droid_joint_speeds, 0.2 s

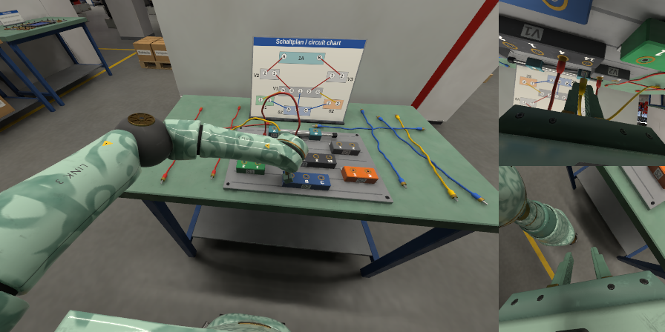R joints 118 128 -95 134 151 -117 -19, 214 -419 180, 15 41 -90, 94 -34 1, 34. L joints 89 1 -104 79 52 -87 122, 623 -46 100, 83 1 -56, -1 100 0, 13. Torso joints 343. Base. Head 6 47. Camera 143 8 499, 67 7 -74, 11 -99 0

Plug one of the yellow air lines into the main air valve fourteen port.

[0.00, 0.00, 0.00, 0.00, 0.00, 0.00, 0.00, 0.69, -0.04, -0.01, -0.01, -0.03, -0.04, 0.02, 0.01, 1.00, 0.000, 0.000, 0.000, 0.00, 0.00, 0.00]
